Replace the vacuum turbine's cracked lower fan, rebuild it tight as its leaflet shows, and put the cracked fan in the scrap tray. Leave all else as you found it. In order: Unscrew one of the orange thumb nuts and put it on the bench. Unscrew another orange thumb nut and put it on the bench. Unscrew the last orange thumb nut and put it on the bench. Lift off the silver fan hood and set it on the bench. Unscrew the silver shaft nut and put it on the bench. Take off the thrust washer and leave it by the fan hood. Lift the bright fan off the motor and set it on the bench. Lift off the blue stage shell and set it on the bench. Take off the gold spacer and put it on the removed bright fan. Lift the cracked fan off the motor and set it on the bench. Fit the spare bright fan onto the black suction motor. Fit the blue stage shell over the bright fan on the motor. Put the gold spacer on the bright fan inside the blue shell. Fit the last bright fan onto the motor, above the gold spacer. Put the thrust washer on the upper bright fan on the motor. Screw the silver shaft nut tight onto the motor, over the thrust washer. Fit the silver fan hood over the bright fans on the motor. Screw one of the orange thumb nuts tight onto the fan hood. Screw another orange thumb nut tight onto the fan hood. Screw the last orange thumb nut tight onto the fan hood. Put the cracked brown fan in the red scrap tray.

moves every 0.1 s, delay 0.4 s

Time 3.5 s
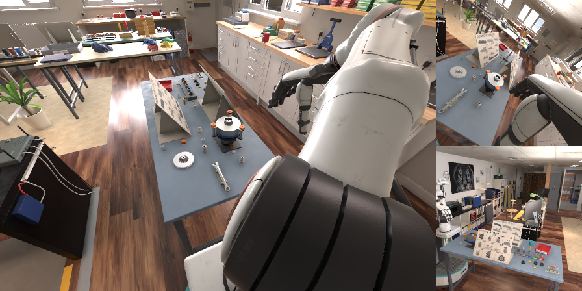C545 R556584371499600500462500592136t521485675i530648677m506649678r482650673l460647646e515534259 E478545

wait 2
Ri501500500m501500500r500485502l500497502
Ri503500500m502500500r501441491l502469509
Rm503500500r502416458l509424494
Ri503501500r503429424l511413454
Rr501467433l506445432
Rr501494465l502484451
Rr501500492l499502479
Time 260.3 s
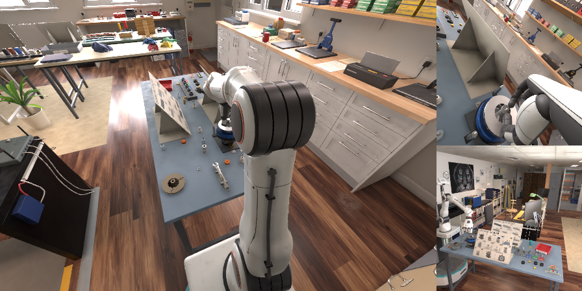C545 R513635427500600501561499579008t525546655i525586657m509564589r486561580l469559573e518538301 E478545

R501499499t499494500i499507500m500499508r500497509l501497508
Rt499496499m500499508r500499507l501499506
Rm500500509r500499504l501499503
Rm500499508r500500503l501500502
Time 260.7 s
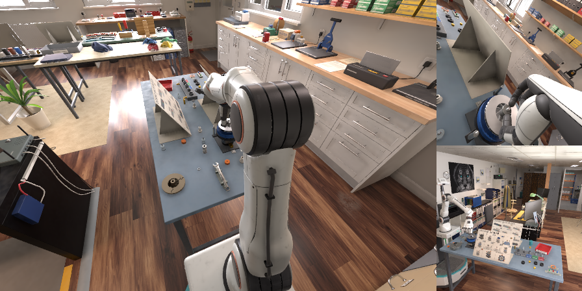C545 R513636427500600501561499579015t525541655i524591657m509563590r486561580l469559573e518538302 E478545

Rl500500502
Rm500500503r500500503l500500502
Rr500500503l500500502
Rm500500501r500500503l501500502
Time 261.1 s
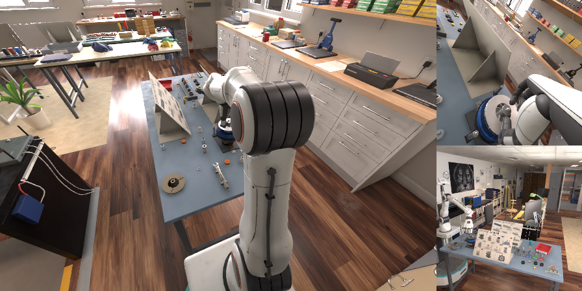C545 R513636427500600501561500579021t524537654i524596657m509562602r486558587l469557579e518538302 E478545

Rl501500502
Rr500499502l501500502
Rl500499502
hold
R501500499
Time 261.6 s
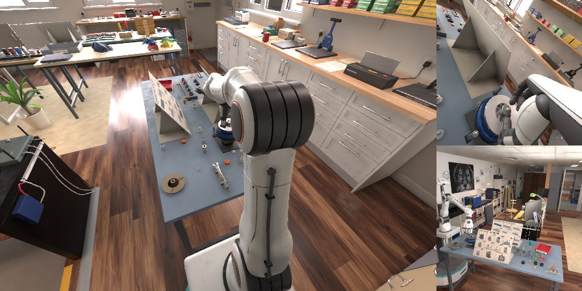C545 R513636427500600501561500579021t524537654i524596657m509562605r486558593l470556583e518538302 E478545

hold
Rl501500500
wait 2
R501490499
R500481499
R499478497
R497482495
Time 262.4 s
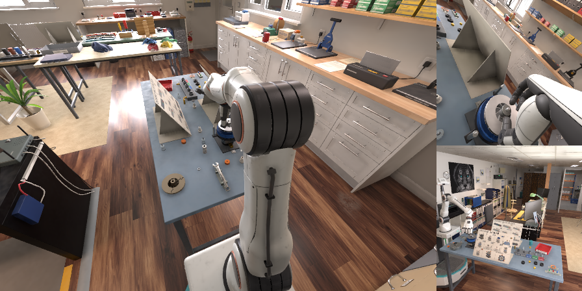C545 R513636427500600501561500579021t524537654i524596657m509562605r486557593l470556585e518538302 E478545

R494489490
R489495483
R482502474500501500500
R476506466
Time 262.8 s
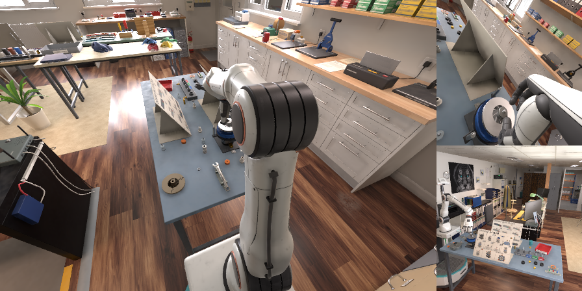C545 R513629426500600501561499579021t524537654i524596657m509562605r486557593l470556585e518537299 E478545

R472515461499501500500
R470523458499502500500
R470529458
R472532460499501501500
